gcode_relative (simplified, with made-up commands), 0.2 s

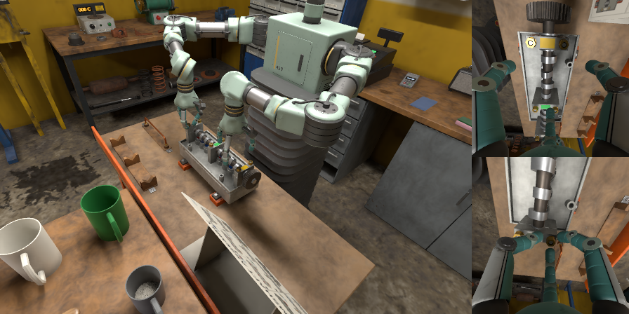R 444 -197 180, 0 0 -100, 94 -34 0, 27, tips 0 -22 147, 18 11 147, -19 10 147. L 427 72 210, 0 1 -100, 84 54 0, 121, tips 0 69 147, 59 -34 147, -59 -34 147. Base. Camera 885 609 780, -50 -57 -65, -77 63 5

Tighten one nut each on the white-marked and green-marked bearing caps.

T1 G91 G1 X0.0 Y0.0 Z0.0 A0.0 B0.0 C0.0 S27.7
T2 G91 G1 X-5.4 Y-15.4 Z3.1 A0.0 B0.0 C0.3 S104.4
T2 M100 (thumb) 0.0 -4.0 0.5
T2 M100 (index) -6.7 3.2 0.5
T2 M100 (middle) 6.6 3.7 0.5
